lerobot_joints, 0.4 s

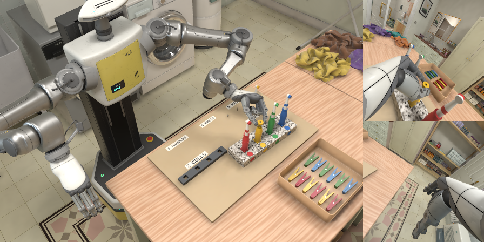R joints 47 96 -19 100 -95 82 -149, 553 -454 249, 0 0 -100, 98 -17 0, 104, tips 9 -10 133, 25 112 135, 7 113 135, -11 113 131. L joints 60 59 -67 126 7 -88 165, 703 191 156, 78 -43 -46, -48 -87 0, 7, tips 16 -34 134, 17 -67 136, 7 -47 73, -11 -45 65. Torso joints 620. Base. Camera 1128 -572 1076, -51 45 -73, 70 71 -6
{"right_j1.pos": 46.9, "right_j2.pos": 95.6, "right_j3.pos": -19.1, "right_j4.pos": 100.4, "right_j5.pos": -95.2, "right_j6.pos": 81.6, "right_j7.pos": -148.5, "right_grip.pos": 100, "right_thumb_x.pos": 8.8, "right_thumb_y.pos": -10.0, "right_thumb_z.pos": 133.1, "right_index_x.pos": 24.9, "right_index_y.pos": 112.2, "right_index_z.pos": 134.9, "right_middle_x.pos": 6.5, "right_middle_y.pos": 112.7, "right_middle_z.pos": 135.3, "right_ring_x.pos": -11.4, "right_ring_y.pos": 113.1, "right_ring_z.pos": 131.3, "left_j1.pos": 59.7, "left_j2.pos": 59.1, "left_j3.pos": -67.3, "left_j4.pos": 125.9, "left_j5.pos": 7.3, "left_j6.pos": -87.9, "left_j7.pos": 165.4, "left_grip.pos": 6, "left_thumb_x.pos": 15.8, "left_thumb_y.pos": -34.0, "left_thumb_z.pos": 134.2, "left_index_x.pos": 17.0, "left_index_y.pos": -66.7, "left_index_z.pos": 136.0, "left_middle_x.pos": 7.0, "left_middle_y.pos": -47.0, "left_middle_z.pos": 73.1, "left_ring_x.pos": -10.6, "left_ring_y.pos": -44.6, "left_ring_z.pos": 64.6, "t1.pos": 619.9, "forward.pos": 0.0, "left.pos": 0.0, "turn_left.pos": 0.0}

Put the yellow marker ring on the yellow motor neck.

{"right_j1.pos": 46.8, "right_j2.pos": 95.6, "right_j3.pos": -19.1, "right_j4.pos": 100.5, "right_j5.pos": -95.2, "right_j6.pos": 81.5, "right_j7.pos": -148.5, "right_grip.pos": 100, "right_thumb_x.pos": 8.8, "right_thumb_y.pos": -9.9, "right_thumb_z.pos": 133.1, "right_index_x.pos": 24.9, "right_index_y.pos": 112.2, "right_index_z.pos": 134.9, "right_middle_x.pos": 6.5, "right_middle_y.pos": 112.7, "right_middle_z.pos": 135.4, "right_ring_x.pos": -11.4, "right_ring_y.pos": 113.0, "right_ring_z.pos": 131.4, "left_j1.pos": 56.8, "left_j2.pos": 57.0, "left_j3.pos": -64.9, "left_j4.pos": 125.1, "left_j5.pos": 5.3, "left_j6.pos": -89.1, "left_j7.pos": 163.0, "left_grip.pos": 0, "left_thumb_x.pos": 16.9, "left_thumb_y.pos": -39.3, "left_thumb_z.pos": 133.0, "left_index_x.pos": 17.6, "left_index_y.pos": -61.2, "left_index_z.pos": 134.7, "left_middle_x.pos": 6.9, "left_middle_y.pos": -47.0, "left_middle_z.pos": 72.7, "left_ring_x.pos": -10.6, "left_ring_y.pos": -45.1, "left_ring_z.pos": 64.2, "t1.pos": 620.5, "forward.pos": -0.1, "left.pos": 0.0, "turn_left.pos": 0.0}
